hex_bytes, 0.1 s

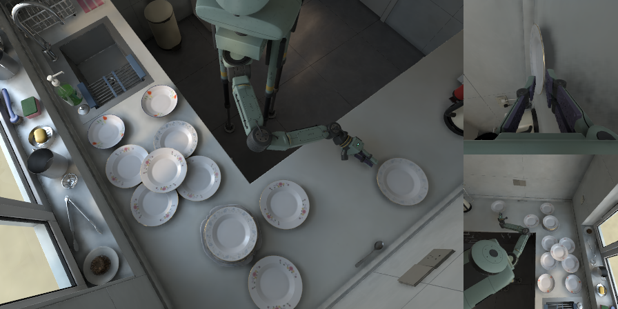R 611 1206 368, 80 26 -54, -22 97 15, 19. Base. Camera 2053, -4 95 32, 100 5 0

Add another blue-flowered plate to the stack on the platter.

8168258B781A8017F3D81800800800
